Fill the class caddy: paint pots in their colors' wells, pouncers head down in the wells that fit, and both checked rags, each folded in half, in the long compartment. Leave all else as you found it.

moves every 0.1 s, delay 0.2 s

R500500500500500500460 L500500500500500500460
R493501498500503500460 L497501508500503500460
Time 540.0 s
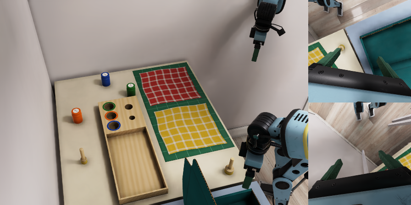C544 R619725567499600500469500405110e658663631 L579730402501600499469500405110e636642364

R482503494500508500460 L492502522500508500460
R471506491499513499460 L486503535499513500460
R463507489499517499461 L483504543499517500460
R460507487499518500500 L482504546499518499473
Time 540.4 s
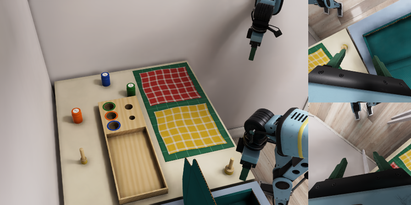C544 R612726564500600500458500409065e654664628 L575731411501600499458499409067e631652365

R460507487500518500500 L482504548500518499500
R460508487500519500500 L481504549500518500500
R460507487499519500500 L481505548499519500500
R459507487499519500500e478503473 L481505548499519500500
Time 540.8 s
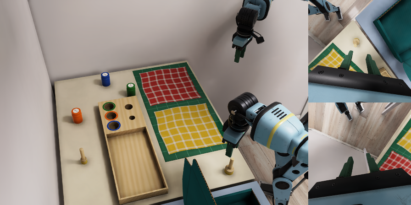C544 R595729559501600499435500424040e643668618 L567733431502600498436500423040e619676375

R459508488499518500500e478502471 L482504548499518500500
R461507488499517500500 L483504546499517500500
R464507488500517500500 L483504544500517500500
R471505491500514500500 L486503535500514500500
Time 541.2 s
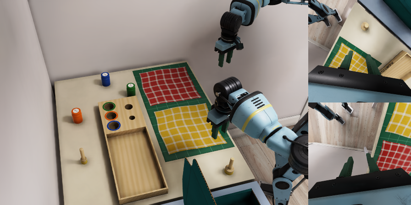C544 R577732554502600497417500444040e634669605 L559735452502600496417499444040e605688393

R480504494500509501500 L492502523500509500500
R490502497500504501500 L496501512500504501500
hold
hold
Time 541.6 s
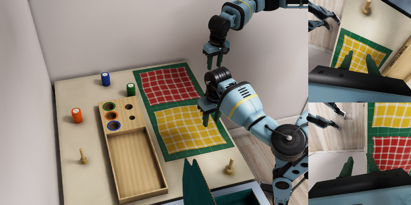C544 R568734551501600497410500457040e629671597 L555736463501600496410499457040e600691403

hold
hold
B501501506
B502502521
B504504539
